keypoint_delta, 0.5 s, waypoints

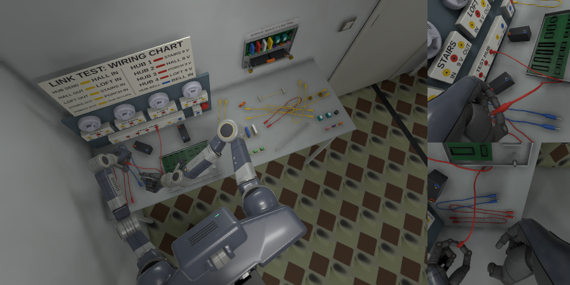R -375 1244 303, -97 0 26, -6 96 -26, 16, tips 15 25 124, 15 68 125, 6 43 74, -10 40 66, -21 39 60. L -475 1290 384, -5 98 -16, -31 -17 -93, 1, tips 18 -35 107, 19 -56 107, 7 -45 62, -10 -43 56, -22 -42 51. Base. Camera 1474, -3 93 36, 100 3 0

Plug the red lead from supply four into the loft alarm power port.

R449533537503502509502493512t500500500i499500499m500500500r500499500l501501499 L500500500501501504498499496t500495498i501505497m500501500r500500500l500500500
